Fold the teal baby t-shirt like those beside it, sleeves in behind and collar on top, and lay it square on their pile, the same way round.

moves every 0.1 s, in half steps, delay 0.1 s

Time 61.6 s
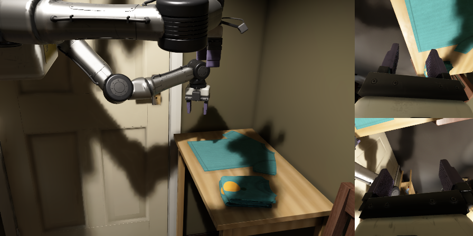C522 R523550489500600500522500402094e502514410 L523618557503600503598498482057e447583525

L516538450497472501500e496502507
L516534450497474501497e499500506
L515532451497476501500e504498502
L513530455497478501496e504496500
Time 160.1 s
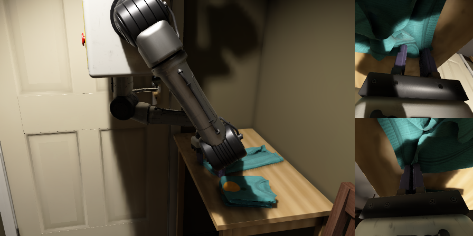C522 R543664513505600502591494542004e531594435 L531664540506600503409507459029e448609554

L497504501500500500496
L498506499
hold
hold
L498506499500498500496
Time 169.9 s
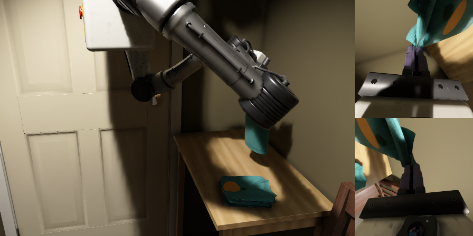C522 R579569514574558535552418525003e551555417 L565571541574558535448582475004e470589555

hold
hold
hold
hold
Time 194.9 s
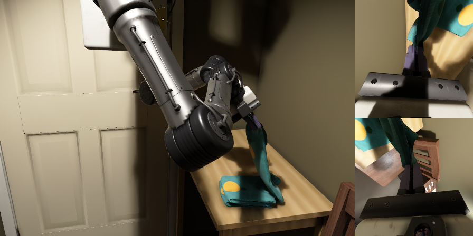C522 R559592464562579503578438504003e511564384 L557594495561579503421561496003e479592549

R470522498501500508500 L468520499501500508500
R470522498499500508500 L470522498501500508500
R470522498499500510500 L470524500501500508500
R470522498499500510500 L470522500499500510500
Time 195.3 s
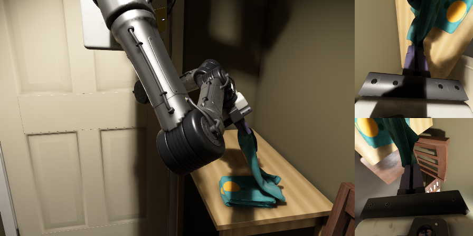C522 R552597464557582503582443505003e507566383 L550599495556583503417556496003e474591549

R470524498499500508500 L470522498499500510500
R470526498501500508500 L470524498501500508500
R472524498501500510500 L470524500501500508500
R472524498499500510500 L472522500499500510500
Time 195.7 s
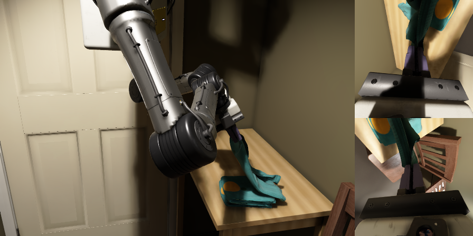C522 R545602464551586503586449505003e504568383 L543604495551586503414551496003e469591550

R474524500499500510500 L474524500499500510500
R474524500499500508500 L474524500501500508500
R474524498501500508500 L474522498501500508500
R476522498501500508500 L474522498499500508500
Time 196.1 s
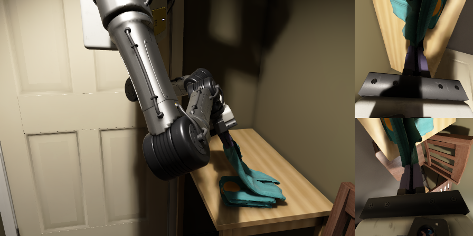C522 R540608464545589503589454505003e501569383 L538609495545589502411545495003e465590551

R478522498499500508500 L478522498499500508500
R478522500499500508500 L480522502501500508500
R480522500498500506500 L480520502501500508500
R482520499500502506500 L480520500500500506500
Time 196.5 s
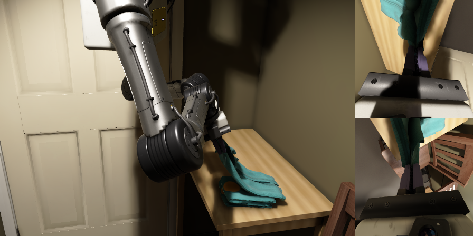C522 R535612463540592502591460505003e498570383 L533614494539592502408540495003e461589552

R482520499500502506500 L482520499500500506500
R484520499498500506500 L482520499498500506500
R484520499498498506500 L484518499498500506500
R486518501500500506500 L484518501500500506500
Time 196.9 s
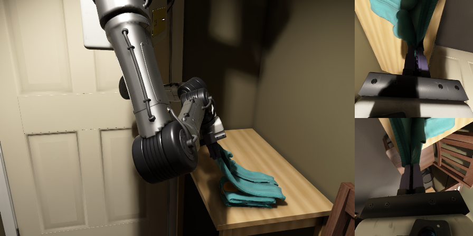C522 R531617463536593502593463505003e495571383 L529618494535594502407535495003e459589553

R486518499500500506500 L486516499
R486516499e498498498 L486516499500500504500
R488516499500500504500 L488516501500500506500
R490516499500500504500 L490514501
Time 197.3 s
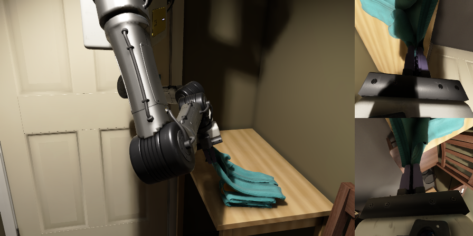C522 R528621463533594502594467505003e494572383 L526622494532595502405532495003e457588553

R490514499498500504500 L490514501498500504500
R490512499498500504500 L488514499
R492512501 L492510501500500502500
R494508500500500502500 L496506500500500502500
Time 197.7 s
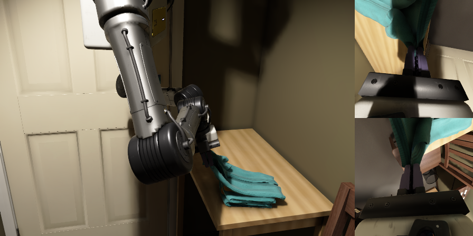C522 R526624463531595502595469505003e493572383 L524625494530595501405530495003e456588554

R498502500
hold
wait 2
R496502498500500502500 L496500500
R494502498500498504500 L492502499500498502500
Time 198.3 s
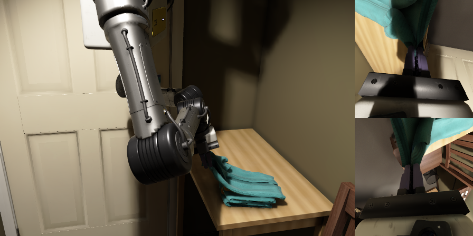C522 R525624463530595502595470505003e493572383 L523625494529596501405529495003e455588554

R490504499 L490504499
R490504499500500502500 L490504499500500504500
R486506499 L488506501
R486506499498500504500 L486506499500500504500
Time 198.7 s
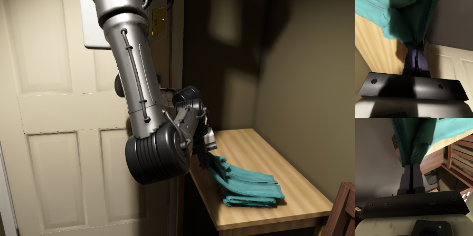C522 R523625463528596502596472506003e492572383 L521626494527596502404528494003e454587554

R484506499 L484506499
R486506499500500504500 L486504499500500504500
R484506499500502504500 L484506499
R484506499 L486506499500500504500
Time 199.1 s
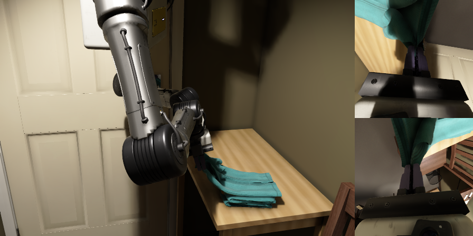C522 R520626463526597502596474506003e491573383 L518627494525597502403525494003e453587554

R484506499500500504500 L484506501
R486506499 L486506499500502504500
R486506499498500504500 L486506499
R486506499 L486506499500500504500
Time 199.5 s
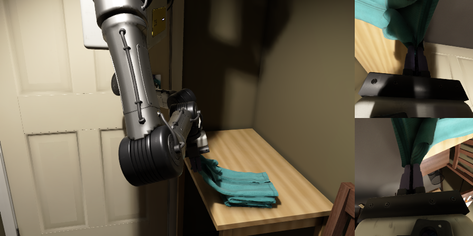C522 R517628463524597502597476505003e489573382 L515628494523597502403523495003e451586554

R488504499500500502500 L486506499
R488504499500500502500 L488504499498500502500
R490504499 L490504501
R492504501500500502500 L492502501500500502500
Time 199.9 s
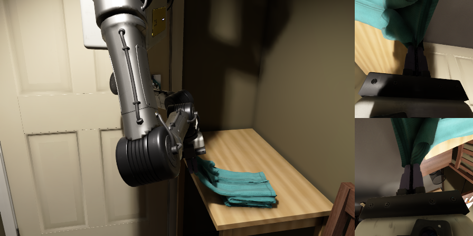C522 R514629462522598501597478505003e488573382 L512629493521598501402522495003e449586555

R496502498 L496502498
hold
hold
hold
hold
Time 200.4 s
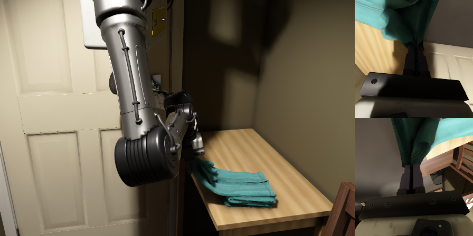C522 R513629462521598502598479505003e487574382 L511630493521598501402521495003e449585555

hold
R504498500498500502500 L504498502
R508496501 L508496501
R512494501 L512494501
R512492501 L514492501498500502500
R516492501500502502500 L516492501
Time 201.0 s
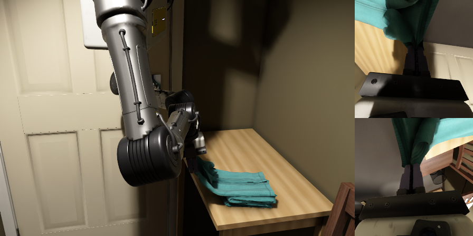C522 R515628463520598501598479506003e488574383 L513629494521598501402521495003e450586555

R518492501 L518492501500500502500
R518492501500500502500 L520492500
R520490500500500502500 L522490500
R524488500 L524488502500500502500
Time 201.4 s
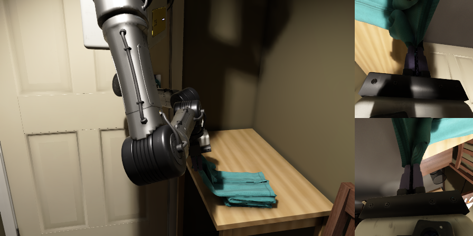C522 R518627463519598501598480505003e491573383 L517627494520598501402520495003e453587553

R526486500500500502500 L524488502
R526486500498500504500 L526486500500500504500
R528484500498500504500 L528486500
R530484500500500504500 L530484500500500504500
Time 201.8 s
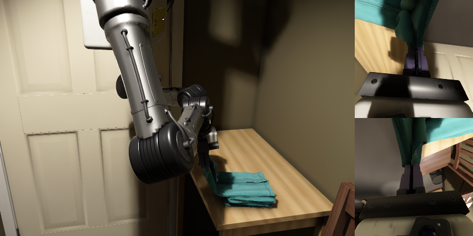C522 R524624463518598501598482505003e494572384 L522625494518598501402518495003e457588552

R530484500500500504500 L530484502500500504500
R532486499500500504500 L532486501500500504500
R532488499500500504500 L532488501500500504500
R532490499498500504500 L530490500498500506500
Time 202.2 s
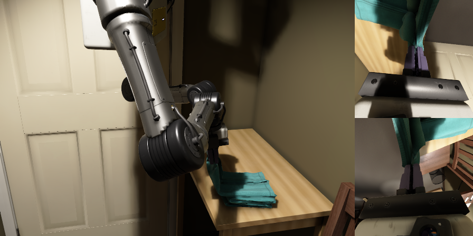C522 R530620463515599501599485505003e499571385 L529621494516599501401516494003e463590549

R530492502498500506500 L530492500498500506500
R532492501500500506500 L532494501500500506500
R530494500500500506500 L530494500500500506500
R528494500 L528494500e525502482
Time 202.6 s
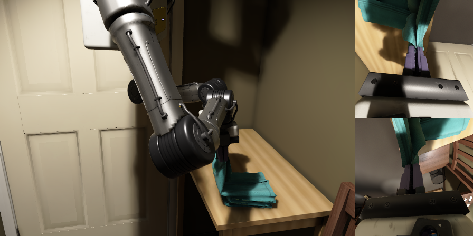C522 R537619463511599500599489505003e504570386 L535620494511599500401511494003e469591546

R528494500498500504500 L526494502500500504500
R524496500498500506500 L524496500500500506500
R524498500500500506500 L524498500500500506500
R520498500500500504500 L522498500500500504500
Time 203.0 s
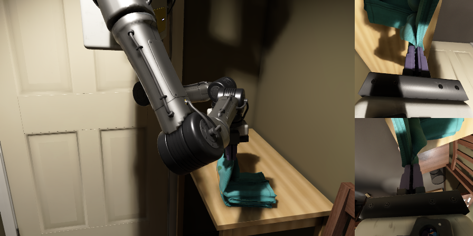C522 R543618463507600500600493505003e508569388 L541619494508600500400508494003e475591543

R518500499500500504500 L518498501498500504500
R510500499 L510500501
hold
hold
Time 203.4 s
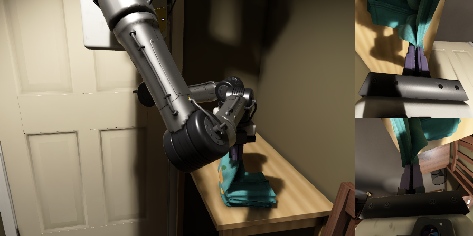C522 R547617463505600500600495505003e510568389 L545618494505600500400505494003e479591541

R500500500
hold
hold
hold
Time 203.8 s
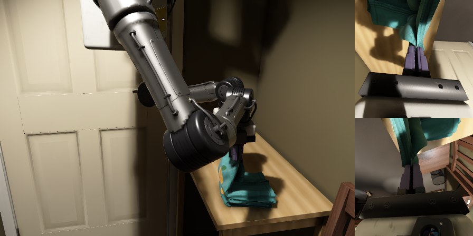C522 R547617463505600500600495505003e510568389 L545618494505600500400505494003e479591541

hold
hold
hold
hold
hold
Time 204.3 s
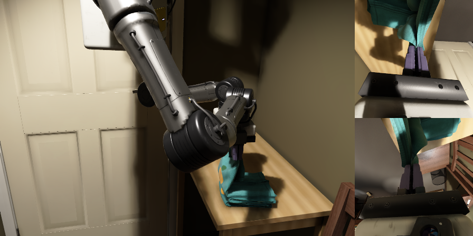C522 R547617463505600500600495505003e510568389 L545618494505600500400505494003e479591541

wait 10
R508500499498500500500 L508500499502502500500
R516502499 L514502499
R520502498 L520502498
R520504498 L520504498500500502500
R522504498500500502500 L522504498
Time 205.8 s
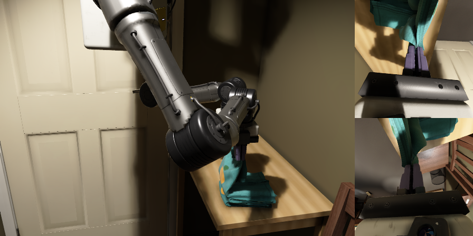C522 R549618463505600500600495505003e511568390 L548619494505600501400505495003e481591541

R524504498500500504500 L524506498500500502500
R526508498 L524508500500500504500
R528508500500500504500 L526508500498500504500
R528510500 L526510500498500504500
